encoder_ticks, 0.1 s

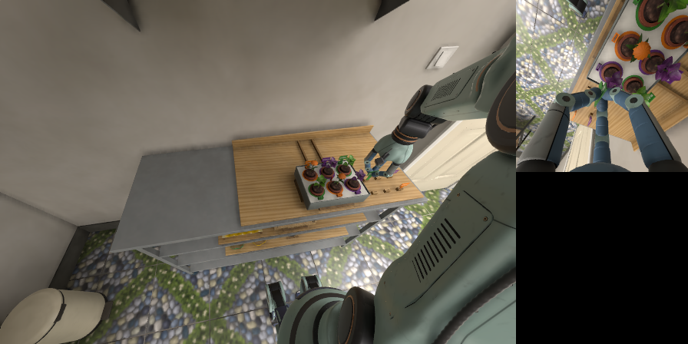R joints 37 11 107 7 55 -40, 347 -258 196, 0 0 -100, 100 0 0, 0, tips 0 -9 146, 6 4 146, -6 4 146. Torso joints 247. Base. Camera 48 198 668, 60 -10 -79, -16 -99 0
2468,2171,3262,2128,2677,1588,0,0,-9,146,6,4,146,-6,4,146,247,0,0,2048

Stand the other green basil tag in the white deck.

2405,2113,3318,2122,2677,1653,0,0,1,141,-8,-5,137,7,-3,138,247,0,0,2048
